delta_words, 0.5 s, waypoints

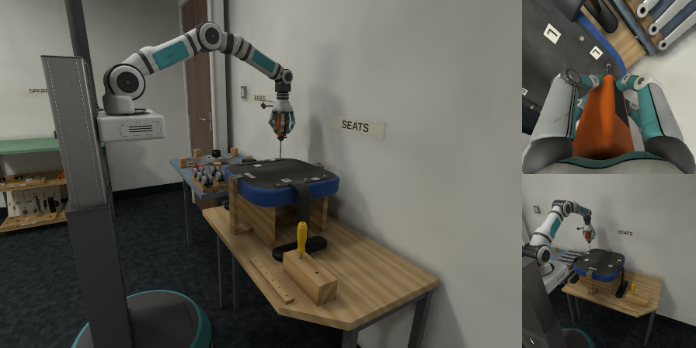R 104 211 1413, -1 100 -2, 95 1 32, 39, tips 0 -29 145, 24 -4 145, 7 22 144, -24 19 145, -27 -11 146. Base. Camera 608, 0 30 96, 100 -1 0

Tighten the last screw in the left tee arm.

R left 1 down 9 tipaway 0 close 15t501530482i464510472m483466471r529469471l540514470 B500500500
